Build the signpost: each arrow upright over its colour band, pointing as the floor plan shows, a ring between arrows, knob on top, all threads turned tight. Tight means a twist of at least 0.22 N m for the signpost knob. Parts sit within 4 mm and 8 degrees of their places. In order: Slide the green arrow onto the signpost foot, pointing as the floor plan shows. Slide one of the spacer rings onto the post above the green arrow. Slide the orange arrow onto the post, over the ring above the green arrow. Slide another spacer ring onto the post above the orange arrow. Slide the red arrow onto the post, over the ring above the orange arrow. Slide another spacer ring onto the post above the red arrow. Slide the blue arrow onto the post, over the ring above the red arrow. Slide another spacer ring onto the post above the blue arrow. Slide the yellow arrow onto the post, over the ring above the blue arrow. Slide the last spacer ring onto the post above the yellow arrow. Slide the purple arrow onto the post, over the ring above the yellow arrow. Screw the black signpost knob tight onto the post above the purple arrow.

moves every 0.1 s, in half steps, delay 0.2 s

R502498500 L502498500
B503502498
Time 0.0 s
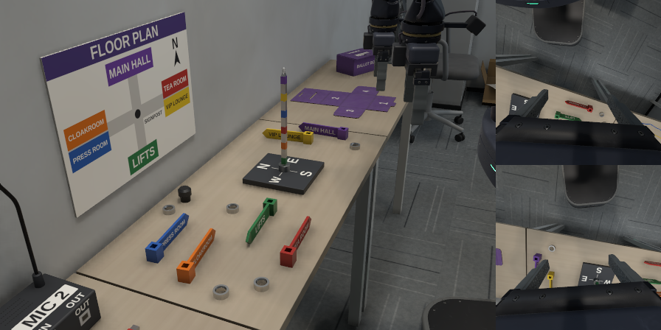C526 R583596556500600500482500402110e649500578 L575582466500600500481500402110e641497431

B511508491
B523515482
B534522473
B543528467
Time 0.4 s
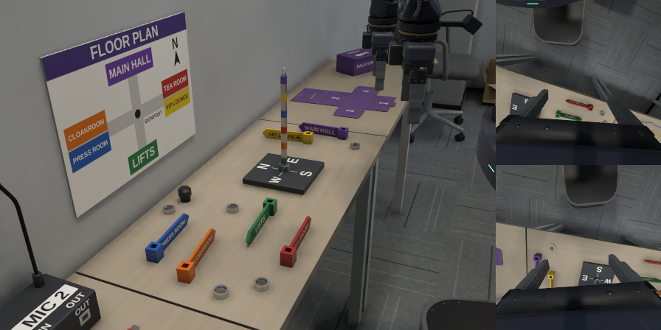C526 R581596557500600500479500402110e646500577 L570581467500600500479500402110e634497430

B549532462
B555535458
B556535457
B552533459
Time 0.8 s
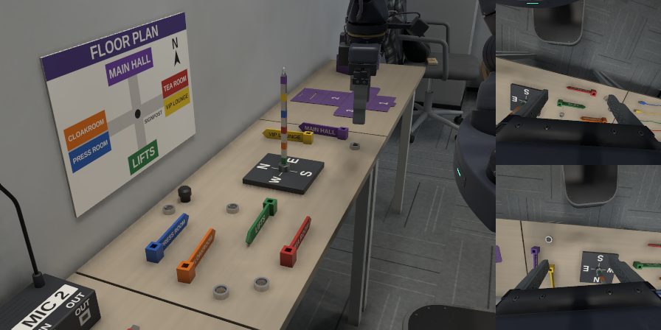C526 R564596558500600500469500405110e632500571 L544581470500600500469500405110e604497427

R506498501 B550532461
B543528466
B533522474
B524515481
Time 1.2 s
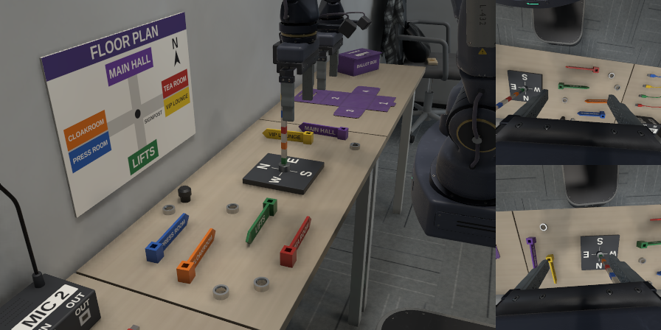C526 R548596562501600500459500409110e617500568 L518582476501600500458500409110e574497427

B511507491
hold
hold
hold
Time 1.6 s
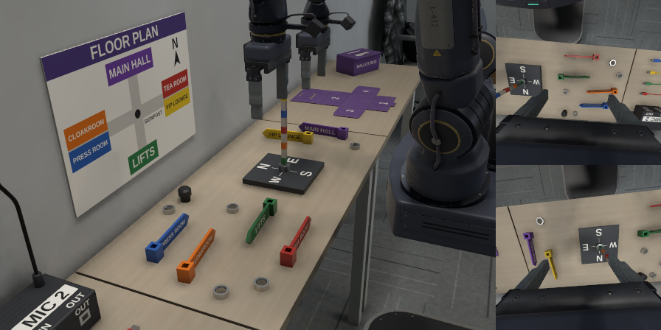C526 R544596564500600500455500411110e613500567 L511582479500600500455500411110e565497428

hold
hold
hold
hold
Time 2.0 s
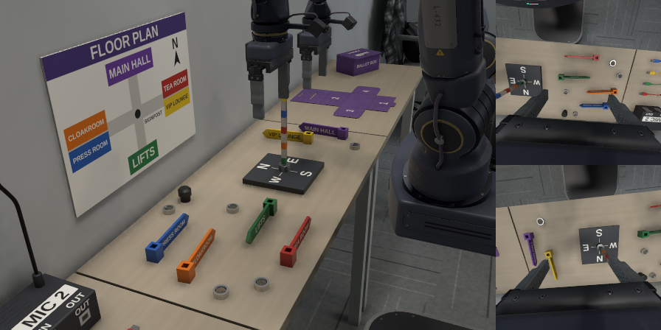C526 R544596564500600500455500411110e612500567 L511582479500600500455500411110e564497428

R519516512496504491460 L502518510500484498460
R539534525491510482460 L501540520499466494460
R558556541485514473460 L501560531498450492460
R570566548480518468500 L503566536498442492500
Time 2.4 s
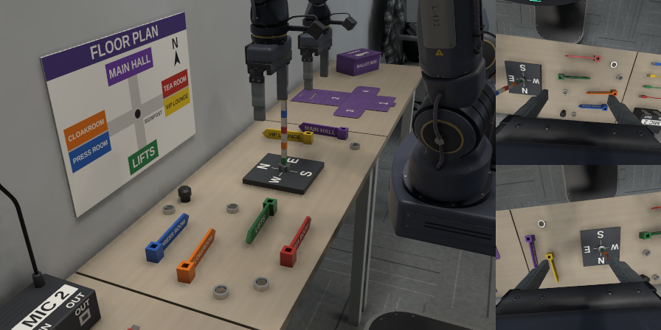C526 R547599566507600497453500412110e611501568 L511586481502600500466500406110e561497431

R576572549477520465460 L503570538498438490460
R579574550477520465462 L501572539500436490460
R574576549475518465500 L501572537502438491500
R571578546473518466500 L502572534504438493500
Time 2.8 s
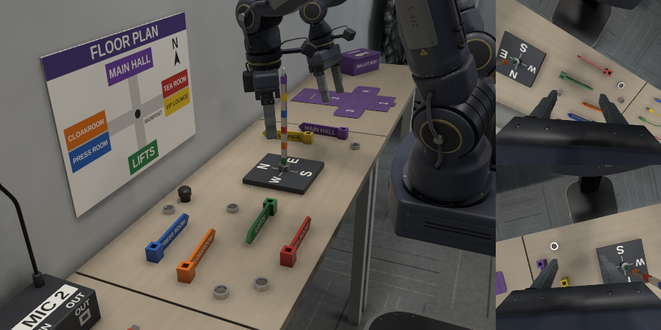C526 R562614577529593479441500419062e603508577 L511600489509600500509499400070e551500441

R566582541473520468500 L502574532504438491500
R556582535474518471500 L502574532504438491500
R544570528478514477500 L500574531506438492500
R532552519483510484500 L501574529507438494500
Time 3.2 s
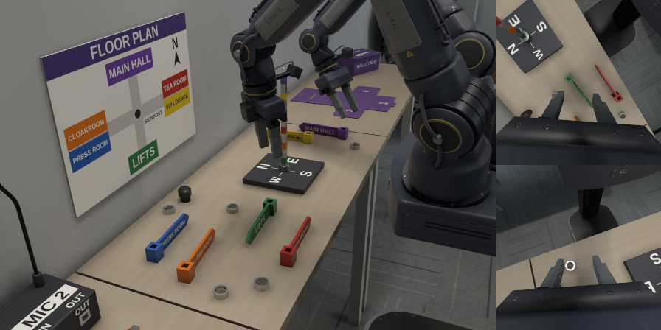C526 R575631586545578457431500428053e593524590 L511616497514599508552499414052e542505450

R518528508492506492500 L500576525509436494500
L501574522509440496500
L500566516507448496500
L500550510506460499500
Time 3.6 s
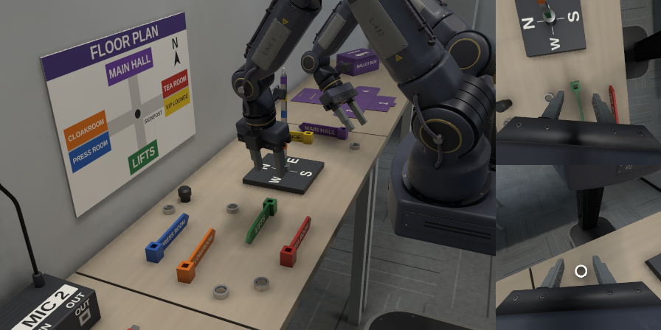C526 R580639589548571448427500432053e590532596 L511632503513597519584500445052e534511458

L501526506504478499500
hold
L500498500
hold
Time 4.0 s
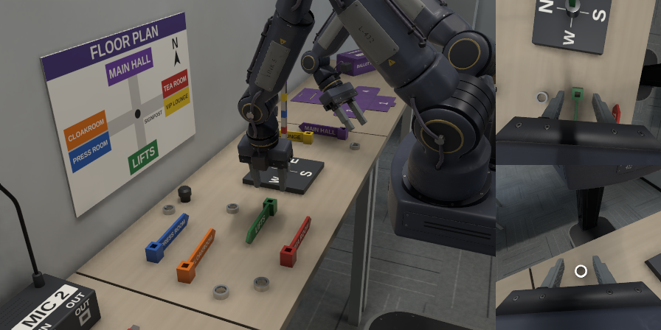C526 R580639588548571449427500431053e590532596 L511639504510597524593500462052e531514460

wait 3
L501496498
hold
hold
L502500500
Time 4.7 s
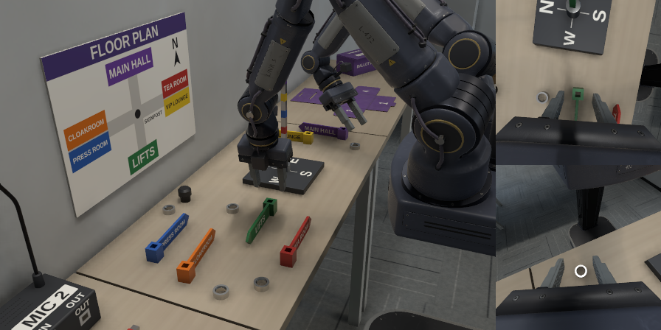C526 R579638588548571449427500431053e590532596 L511639504510597524592500462052e531514460

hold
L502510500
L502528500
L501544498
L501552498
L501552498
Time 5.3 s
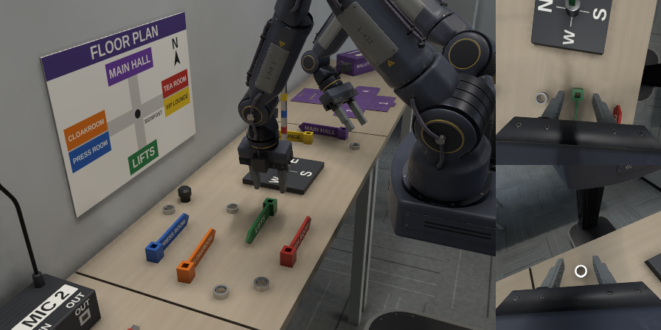C526 R580638588548571449427500431053e590532596 L511643504510597524592500462052e527518462

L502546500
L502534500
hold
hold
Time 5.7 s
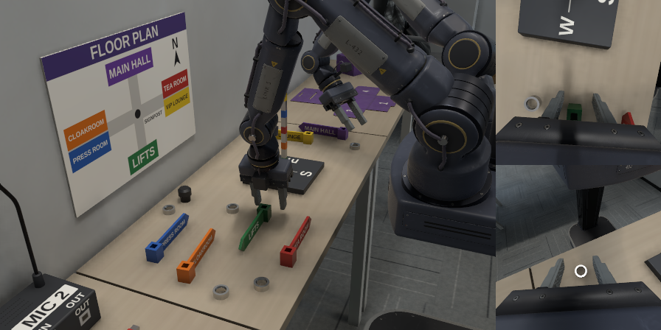C526 R579639588548571449427500431053e590532596 L511653504510597524592500462052e522525464

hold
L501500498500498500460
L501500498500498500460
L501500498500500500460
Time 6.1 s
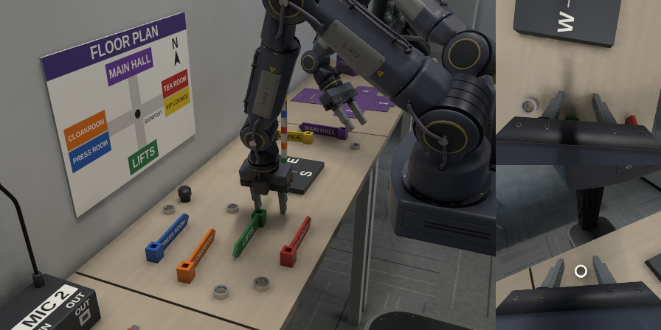C526 R580638588548571449427500431053e590532596 L511654504510597524592500462052e522525464

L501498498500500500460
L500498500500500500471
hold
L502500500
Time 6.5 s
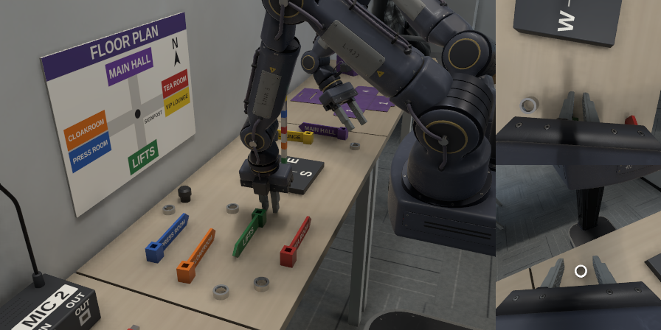C526 R579638588548571449427500431053e590532596 L511654504510597524593500462011e522525464

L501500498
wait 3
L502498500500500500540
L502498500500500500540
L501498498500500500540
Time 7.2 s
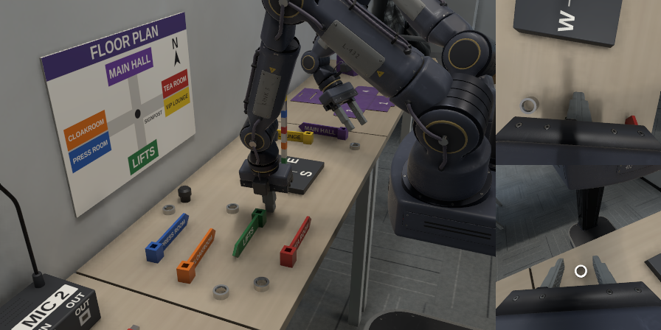C526 R579639588548571449427500431053e590532596 L511654504510597524593500462000e522525464

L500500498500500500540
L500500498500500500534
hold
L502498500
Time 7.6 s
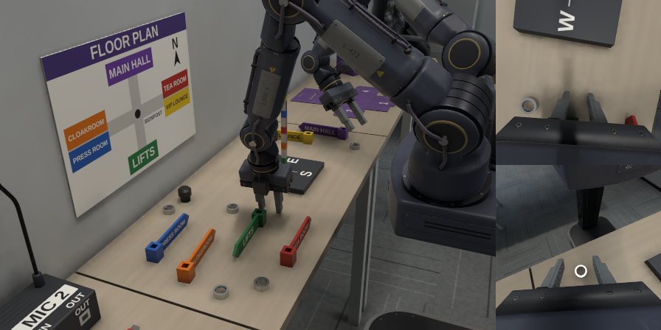C526 R579639588548571449427500431053e590532596 L511654504510597523593500462047e521525465

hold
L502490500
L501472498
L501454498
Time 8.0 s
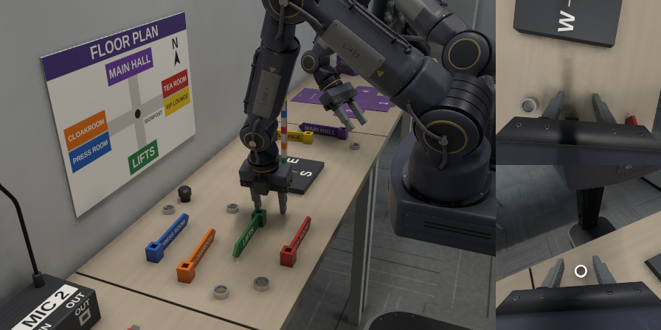C526 R579639588548571449427500431053e590532596 L511654504510597523593499462052e522525464

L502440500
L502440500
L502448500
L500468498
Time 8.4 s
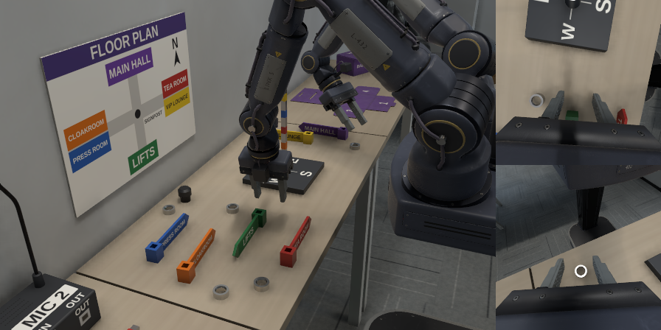C526 R580638588548571449427500431053e590532596 L511643504510597524593500462052e529517462

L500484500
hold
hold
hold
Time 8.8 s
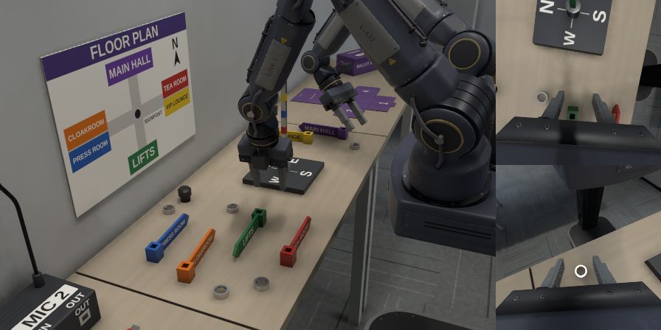C526 R579639588548571449427500431053e590532596 L511639504510597523593500462052e531514461

L487500474
L473500451
L466498440e486506452
L470498448
L483500467
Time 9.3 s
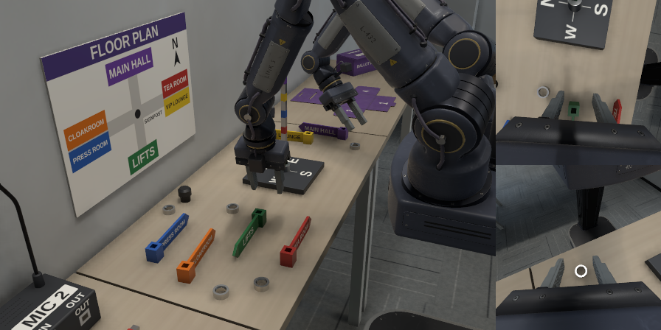C526 R579639588548571449427500431053e590532596 L507639498510597523593500462052e529515455

hold
R502498500 L501498498
hold
L502502500
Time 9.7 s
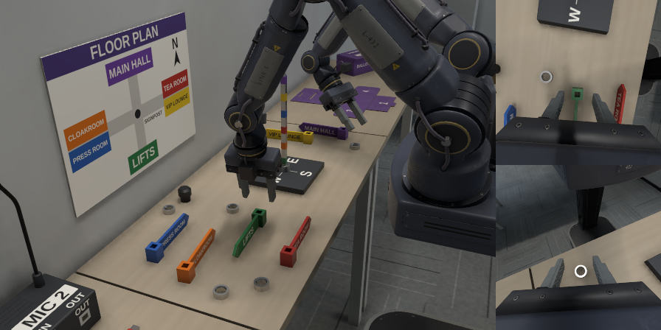C526 R579638588548571449427500431053e590532596 L504639493510597524593500462052e529515452

L502520500
L500538500
L500550498
L500552500
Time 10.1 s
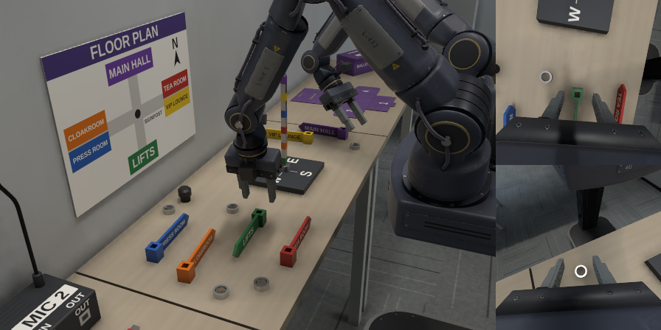C526 R580638588548571449427500431053e590532596 L504641493510597523593500462052e526518453

L502550500502498501500
L501542498
L503524497
L502506500
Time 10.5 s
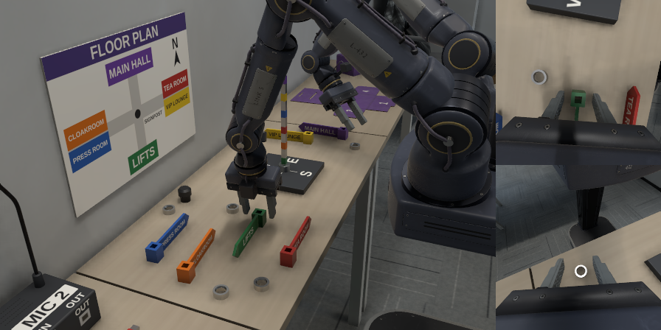C526 R579638588548571449427500431053e590532596 L504652493510597524593500463052e520525454

hold
L500498500500500500460
L502498500500500500460
L501500498500500500460
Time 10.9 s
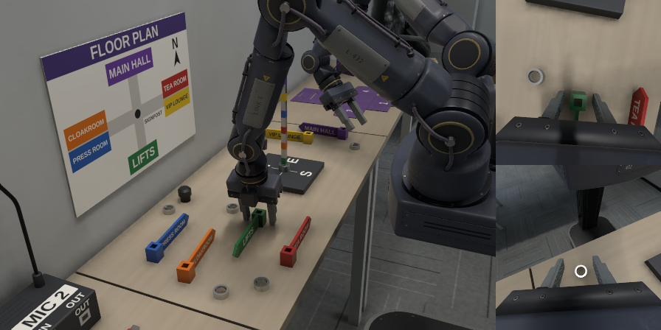C526 R580638588548571449427500431053e590532596 L504654493510597524593500463052e519526454

L501500498500500500460
L500500500500500500467
hold
L502498500
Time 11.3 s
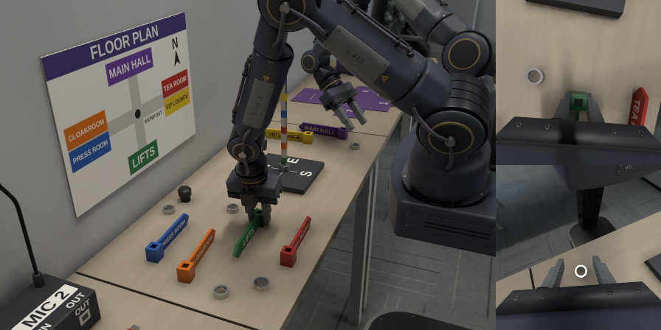C526 R580638588548571449427500431053e590532596 L504654493510597524593500463026e519526454

hold
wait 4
L501470498
L501438498500502500500
L502404500500506500500
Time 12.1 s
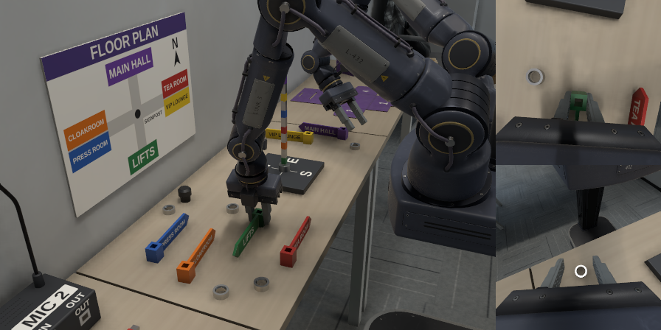C526 R579638588548571449427500431053e590532596 L504653493510597524593500463026e520524454

L502390500498514500500
L502392501500532500500
L503408503500550500500
L503428503500562500500
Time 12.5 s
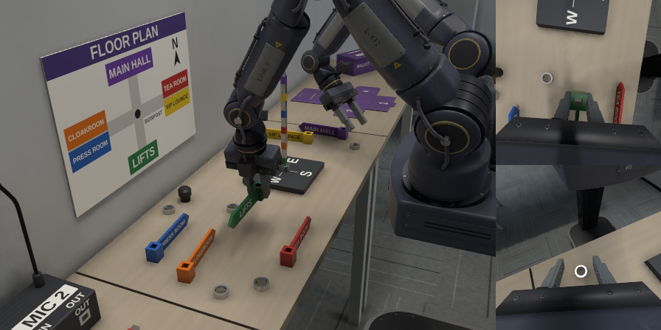C526 R580638588548571449427500431053e590532596 L504632493512597523588500452026e533511450

L505440503500564500500
L505444503500564500500
L505444503500564500500
L505446503500564500500
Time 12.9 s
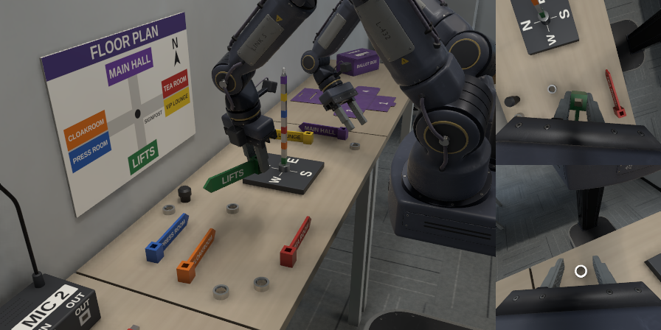C526 R579638588548571449427500431053e590532596 L505618494521597516558501419026e537508447

L502446501500564500500
L502446501500562500500
L503446503500562500500
L503446503498564500500
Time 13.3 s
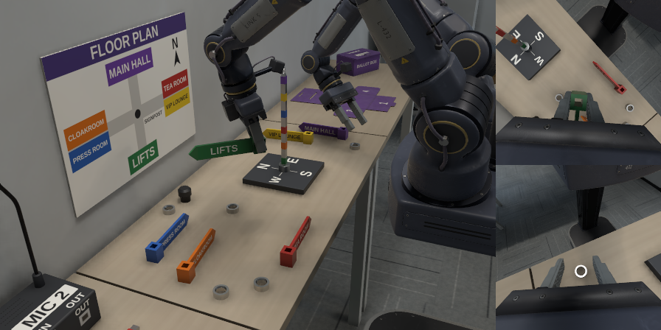C526 R580638588548571449427500431053e590532596 L505607494525597505516501401026e538507446

L503446503498564500500
L505448503500564500500
L503450503500564500500
L504454507500562500500
